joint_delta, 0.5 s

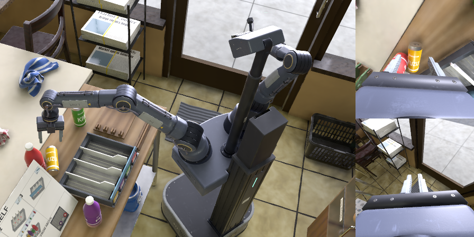R joints 37 -22 16 127 14 15 148, 416 -351 1079, 81 -13 -57, -16 -99 0, 16. L joints 35 44 -29 41 -5 76 110, 411 708 931, -11 22 -97, -33 -93 -17, 73. Torso joints 455. Base. Camera -653 895 2383, 47 -40 -79, -57 -82 8

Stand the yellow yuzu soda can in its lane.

L519525505532509435494500 B500500500
